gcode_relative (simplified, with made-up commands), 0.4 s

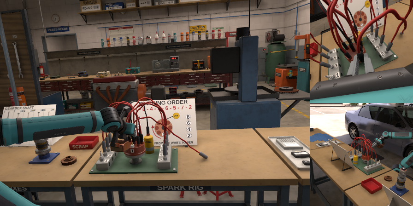R 417 -122 201, 81 1 -59, 2 -100 1, 16. Base. Camera -539 -661 598, 90 38 -22, 37 -92 -7

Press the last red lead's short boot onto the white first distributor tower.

G91 G1 X31.5 Y24.5 Z-23.4 A0.0 B-1.3 C-0.3 S0.0
